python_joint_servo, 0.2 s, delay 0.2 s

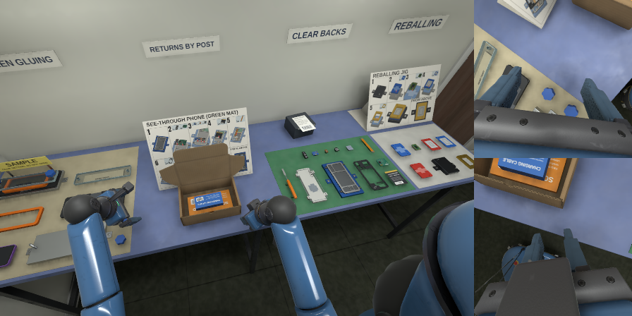R joints -3 -11 127 11 -89 -20, 445 -159 119, 44 20 -87, 42 -91 0, 34. L joints 9 10 105 16 -88 101, 583 231 132, 48 -20 -86, -86 -32 -40, 94. Torso joints 758. Base. Camera 104 -23 830, 64 -18 -75, -27 -96 0
right.servo_j([-0.045, -0.193, 2.221, 0.185, -1.553, -0.346])
right.gripper.move(0.034)
left.servo_j([0.152, 0.178, 1.837, 0.275, -1.543, 1.758])
left.gripper.move(0.094)
torso.move(0.758)
base.move(0.000, 0.000, 0.000)

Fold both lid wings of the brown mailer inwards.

right.servo_j([0.082, 0.065, 2.003, 0.314, -1.740, -0.673])
left.servo_j([0.145, 0.301, 1.703, 0.354, -1.644, 1.029])
left.gripper.move(0.054)
